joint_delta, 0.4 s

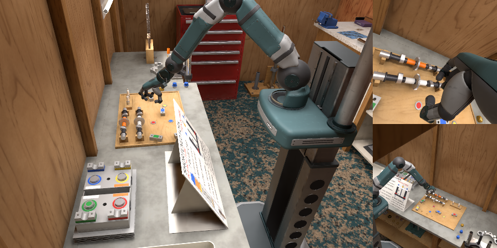R joints 28 41 107 -4 1, 584 -261 168, 0 1 -100, 88 -48 0, 23, tips 17 21 106, 17 73 108, 6 43 74. Torso joints 759. Base. Camera 533 873 846, -8 -81 -58, -100 9 2

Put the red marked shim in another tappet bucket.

R556645411443494500t500500500i500500500m500500500 B500500500
